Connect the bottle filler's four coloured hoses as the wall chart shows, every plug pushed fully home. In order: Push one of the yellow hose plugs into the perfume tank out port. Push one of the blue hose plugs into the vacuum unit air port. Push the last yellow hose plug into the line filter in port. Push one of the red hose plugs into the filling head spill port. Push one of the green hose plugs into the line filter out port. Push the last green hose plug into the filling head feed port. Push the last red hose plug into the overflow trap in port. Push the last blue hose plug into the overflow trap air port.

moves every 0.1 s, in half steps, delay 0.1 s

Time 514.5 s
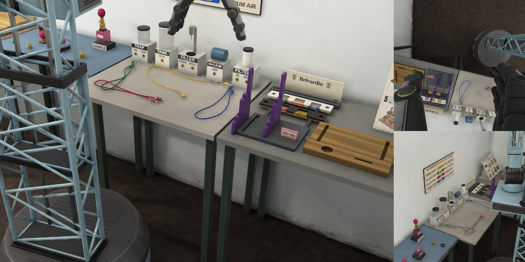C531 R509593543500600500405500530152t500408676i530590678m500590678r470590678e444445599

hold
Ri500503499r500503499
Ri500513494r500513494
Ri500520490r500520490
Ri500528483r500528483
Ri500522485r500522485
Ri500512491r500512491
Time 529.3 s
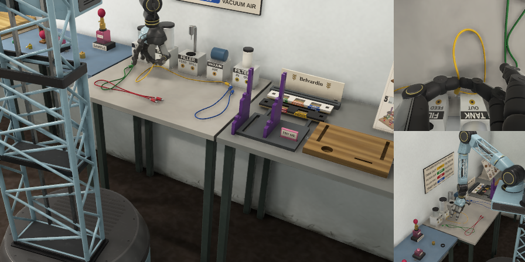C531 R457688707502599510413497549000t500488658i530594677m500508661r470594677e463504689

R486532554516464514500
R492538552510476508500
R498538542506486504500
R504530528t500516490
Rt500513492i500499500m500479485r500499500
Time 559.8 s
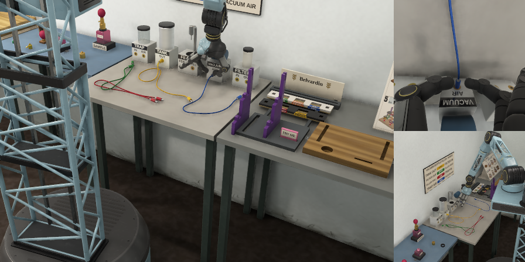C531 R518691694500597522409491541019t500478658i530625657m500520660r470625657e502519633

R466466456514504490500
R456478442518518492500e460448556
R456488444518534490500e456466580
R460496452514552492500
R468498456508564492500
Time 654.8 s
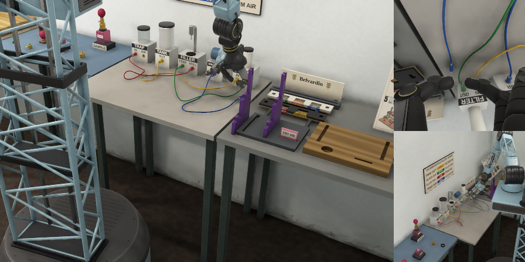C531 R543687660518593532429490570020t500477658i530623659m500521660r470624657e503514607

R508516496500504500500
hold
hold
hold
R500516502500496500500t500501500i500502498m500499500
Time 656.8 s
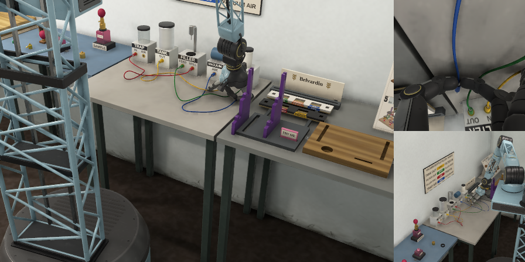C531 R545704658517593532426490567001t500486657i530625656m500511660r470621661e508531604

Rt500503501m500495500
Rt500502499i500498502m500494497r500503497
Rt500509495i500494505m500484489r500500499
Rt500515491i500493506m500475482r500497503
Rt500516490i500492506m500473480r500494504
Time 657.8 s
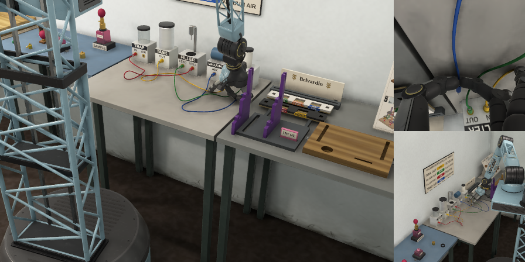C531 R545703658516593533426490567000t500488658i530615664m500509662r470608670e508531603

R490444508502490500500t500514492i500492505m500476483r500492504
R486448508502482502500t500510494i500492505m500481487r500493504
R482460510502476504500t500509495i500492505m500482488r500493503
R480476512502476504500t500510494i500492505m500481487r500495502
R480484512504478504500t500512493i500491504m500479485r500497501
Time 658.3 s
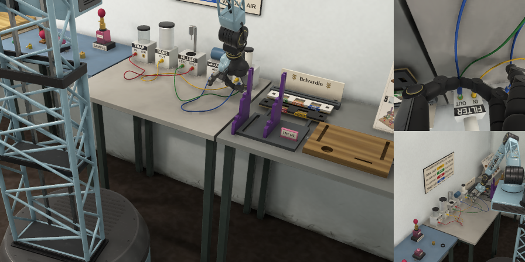C531 R542692660511593535418488556000t500488658i530603672m500508662r470597676e506525592

R486492508t500513492i500493503m500477483r500498501
R494496502t500515491i500495502m500474481r500499500
Rt500514491m500475481
Rt500511493i500496502m500480486r500497501
Rt500508496i500496502m500485490r500497501
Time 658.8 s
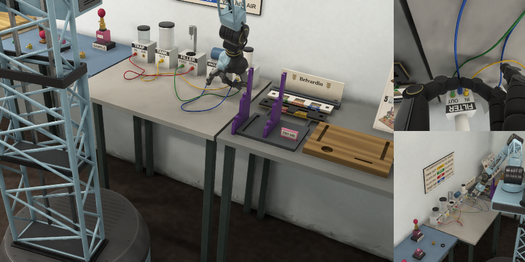C531 R540691662507593537414486550000t500489658i530595676m500508662r470594676e505528582

Ri500498501r500499501
Rr500501500
Ri500502499
Rr500501499
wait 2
R484488508r500501500
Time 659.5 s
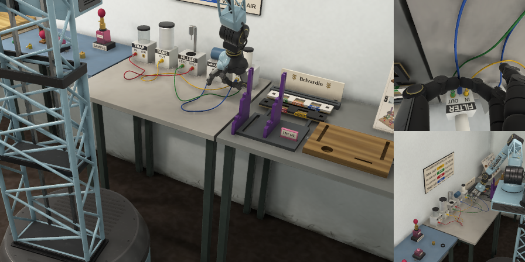C531 R540691662507593537415486550000t500489658i530593677m500508662r470593677e505528581

R464478518i500501500
R440470532506500496500
R424472540514500492500
R410476546520502488500t500509495m500483489e490438614
R404478548524504486500e490458610
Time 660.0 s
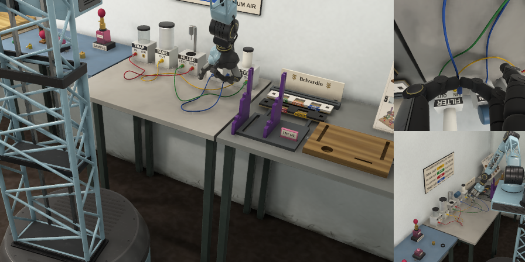C531 R529686667509591541414486550000t500489658i530595676m500508662r470594677e504517595

R402482548522504486500e492480596
R400484550522502488500t500510494m500481487
R402488550516502490500t500512492m500478484
R400490552512502492500t500510494i500499500m500481487e496512576
R400492554506500496500t500512493m500478485e492510578
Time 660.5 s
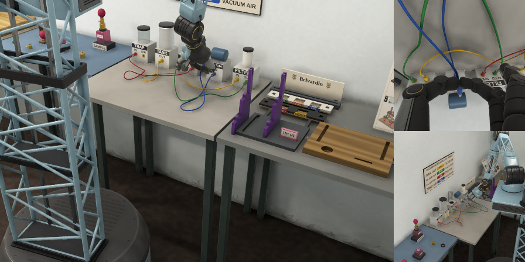C531 R505681680520580556414486549000t500489658i530595677m500508662r470594677e502512618

R398494554t500509495i500498501m500483489r500498501e488508584
R400496554498498502500t500508496i500499500m500484490r500499500e482504592
R400498556496498504500t500508495i500501500e476504598
R400500556496498504500e470506602
R402500558496500502500r500501500e466508602
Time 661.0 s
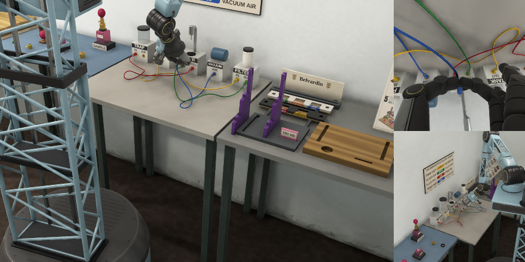C531 R480680693520579558414486549000t500489658i530593677m500508662r470593677e498514640

R402502560494500504500e460508602
R404504560490498504500r500501500e452502602
R404508562486496508500
R408514564480496512500
R414516568474496516500t500509495m500483489e412470608
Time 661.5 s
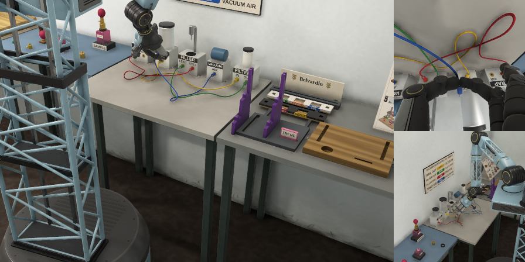C531 R455681707516584552414486549000t500489658i530595677m500508662r470594677e487515666

R416522568468496518500t500511493m500480486e402468606
R428530570466494518500t500512492m500478484
R438538572466494520500t500514491m500474481e398490596
R456546568472496516500t500516489m500472478e412510584
R474550562480498512500t500517489m500471478e430528572
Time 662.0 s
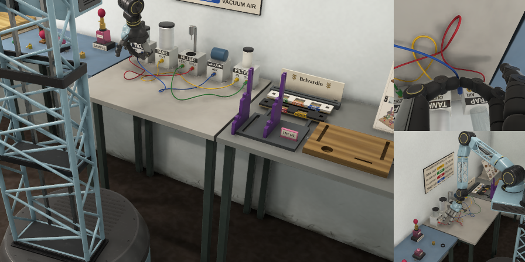C531 R435688724502595530414486549000t500489658i530595677m500508662r470594677e464510692

R492546548e456534550
R504536536
R506524516m500471477
R504508506500500500500t500515490i500499500m500474480r500499500
Rt500511493i500497501m500479485r500496501
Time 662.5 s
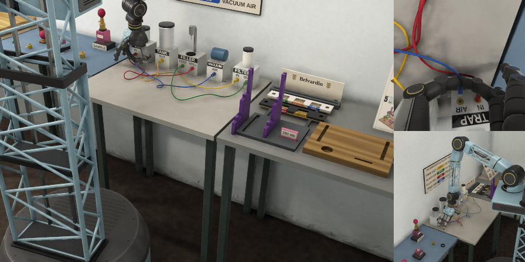C531 R432698735496598521414486549000t500489658i530595677m500508662r470594677e453517703

Rt500508495i500497501m500484489
Ri500499500r500499500
Ri500501500r500502499
Ri500502499
Rr500502499
R504496508r500502500
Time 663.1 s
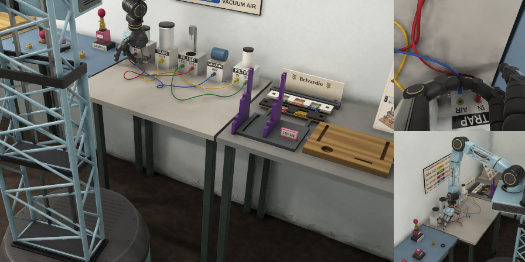C531 R432698735496598521414486549000t500489658i530593677m500509663r470592677e453517703

R508490516500500502500
R510490516r500501500
R508494510i500501500
R506498508
R504500508
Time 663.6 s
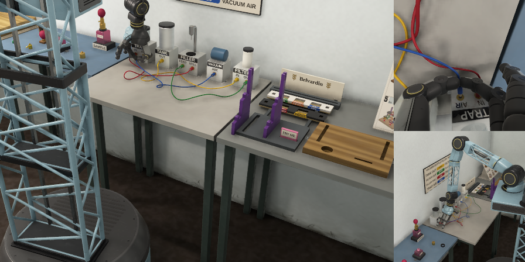C531 R434697738495598521414485549000t500489658i530594677m500509663r470594677e453516703

R502502506
R502504504
R504502506
R504500506
R502496508500490500500t500509494m500482488
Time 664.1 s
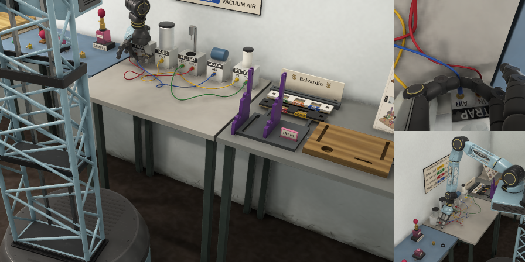C531 R435697739495598521414485549000t500489658i530595677m500509663r470594677e452517704

R500494510500482500500t500511493m500480486
R500494508500484498500t500513492m500477484
Rt500514491m500475482
R502498506500498500500t500516489m500473479
Rt500517488m500471477
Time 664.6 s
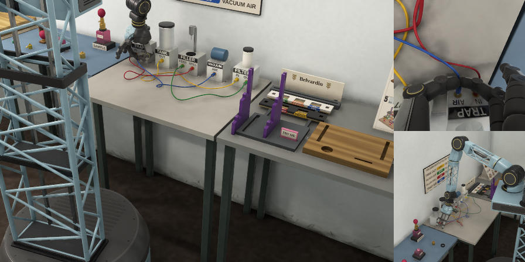C531 R434697740494598520410486541000t500489658i530595677m500508663r470594677e451516704

hold
hold
R504500510
R508500514
R510498518
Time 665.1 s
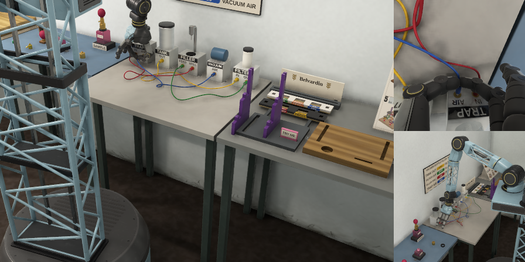C531 R434697740493598519410486541000t500489658i530595677m500508662r470594677e451516704

R512496520
R512496522
R514498522
R512498522
hold
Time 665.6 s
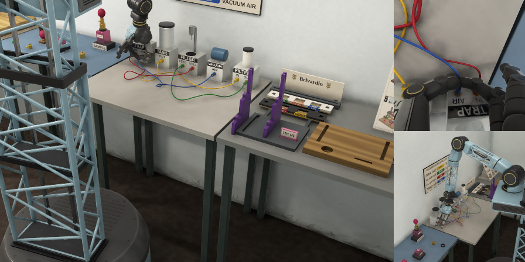C531 R435697742493598519410486541000t500489658i530595677m500508662r470594677e451516705

R508498516
hold
hold
R506498510
R502498504
R500500500
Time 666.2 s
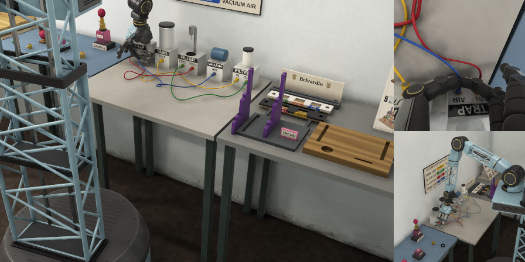C531 R435697742493598519410486541000t500489658i530595677m500508662r470594677e451516705

R498500498
Rm500471477
Rt500516489i500499500m500473479
Rt500513492i500497501m500477484r500497501
Rt500509494i500496501m500483488r500495502
Rt500509495i500498501m500484490r500498501
Rt500507495i500503499m500486490r500503499
Rt500501497i500515493m500495494r500516492
Rt500494500i500525486m500506497r500522488
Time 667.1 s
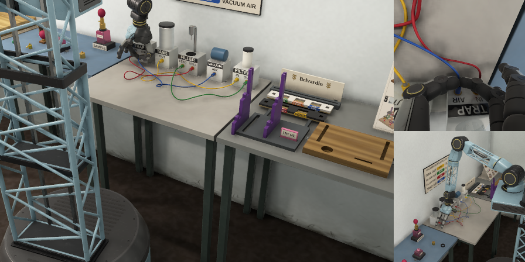C531 R435697742493598520410486541000t500489659i530594677m500508662r470593677e451516705

Rt500492500i500519488m500509498r500526483
Rt500492500i500516489m500510499
Rt500495500i500512490m500506501r500512490
hold
hold
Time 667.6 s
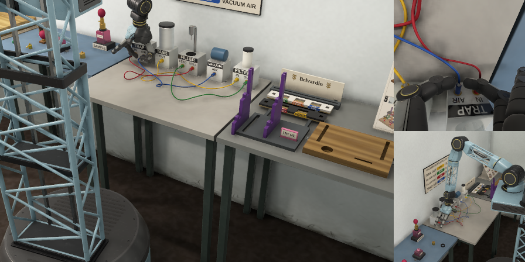C531 R435697742493598520410486541014t500481658i530622660m500518660r470622659e451516705

Ri500503497
Ri500503497
Ri500503497
Ri500503497
Ri500503497
Rt500502500i500506494m500498500
Rt500505500m500495500
Rm500495500
Rt500504500m500494500
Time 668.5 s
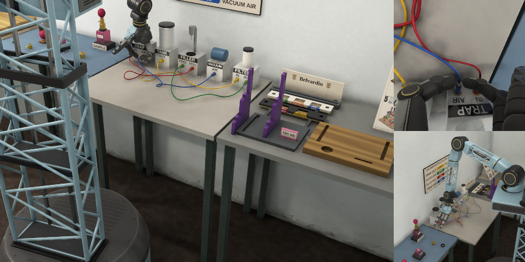C531 R435697742493598520410486541009t500482658i530619662m500515661r470624657e451516705

Rt500504500m500494500
Rm500494500
Rt500504500
Rt500504500m500495500
Rt500505500m500494499
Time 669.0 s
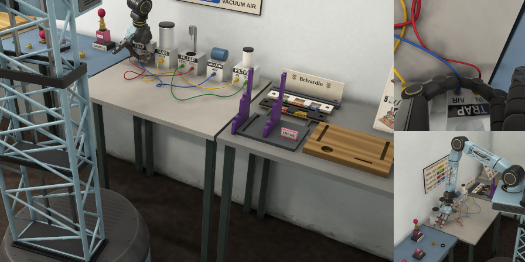C531 R435697742493598520410486541000t500487658i530619662m500509661r470624657e451516705

Rt500505500
Rt500501499m500497498
Rt500508494i500504497m500486491r500498502
Rt500513490i500501500m500477484r500495504
Rt500516489i500496503m500474481r500493506
Rt500512492i500490508m500479486r500492506
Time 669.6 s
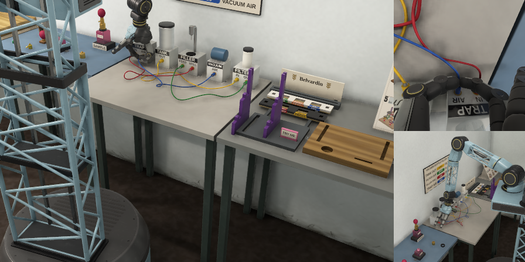C531 R435697742493598520410486541000t500489659i530620661m500508662r470621659e451516704

Rt500511493i500491507m500481488r500492506
R502500506500500498500i500495504m500481487r500492506
R506500512t500512492i500497502m500480487r500492505
R508498516t500513491m500479485r500492505
R510498520t500514490m500476483r500492505
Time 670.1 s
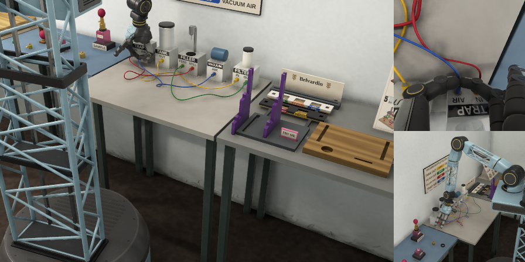C531 R435697742494598519410486541000t500489659i530609670m500508662r470609668e450516705

R512500522t500516489i500499501m500474481r500492504
Rt500517488m500472479r500492504
Rm500471478r500493504
hold
Ri500501499r500496503
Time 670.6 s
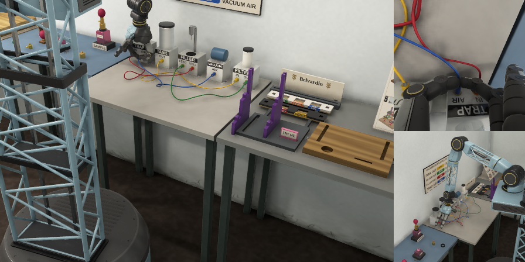C531 R435697742494598519410486541000t500489659i530606671m500508662r470598674e450516705

hold
hold
R508500512
R502500504
R500500500
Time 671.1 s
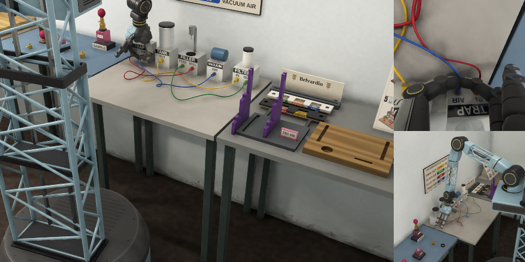C531 R435697742494598519410486541000t500489659i530603673m500508662r470595677e450516705

R498500496
R498500496
Rm500474480
Rt500514491i500504497m500477484r500499500
Rt500515490m500475482
Rt500517488i500505497m500473479
Rt500515489i500503498m500476482r500503498
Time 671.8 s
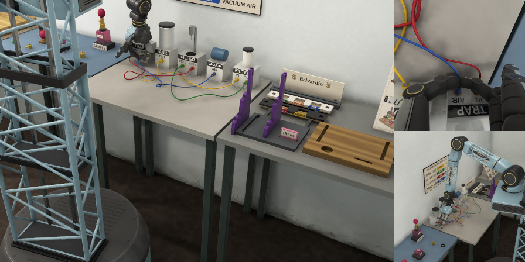C531 R435697741494598520410487541000t500489659i530602674m500508662r470594677e450516705

Rt500506494i500513491m500489490r500515492
Rt500495499i500517487m500504497r500522487
Rt500491500i500514489m500510498r500525483
Rt500491500i500511491m500511499r500518487
Rt500494500i500507494m500508501r500510492
